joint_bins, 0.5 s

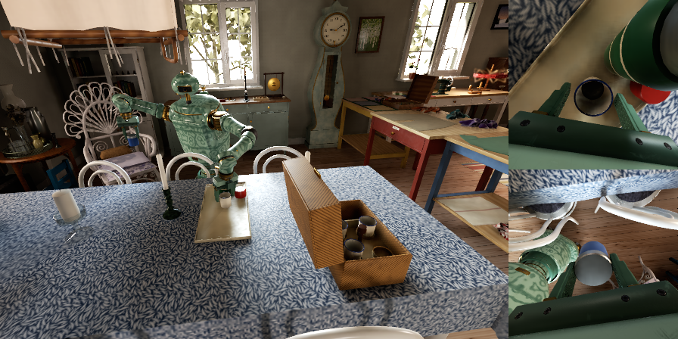R joints 136 44 -99 112 152 -114 60, 470 -183 236, 0 -1 -100, 71 -70 1, 56. L joints 98 73 -85 65 136 -111 -84, 508 555 60, -6 -20 -98, -93 37 -2, 76. Torso joints 183. Base. Camera 1254 1219 683, -75 -49 -44, -53 84 -3

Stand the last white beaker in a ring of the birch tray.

128 128 128 128 128 128 128 112 128 127 128 127 129 126 128 162 128 128 128 128
